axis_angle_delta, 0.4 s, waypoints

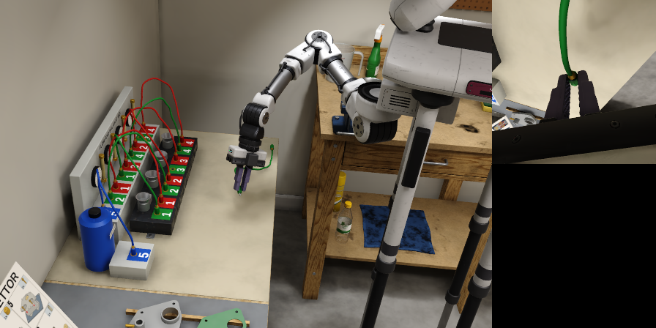R 588 168 103, 3 39 -92, -73 -62 -29, 12. Base. Camera 166 1473 1087, 25 -80 -55, -94 -33 5

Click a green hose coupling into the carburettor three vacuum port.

position: 7.4 -3.3 2.1; rotation: -0.42 -0.71 0.57 25.2; gripper: 0.0
base: 0.0 0.0 0.0
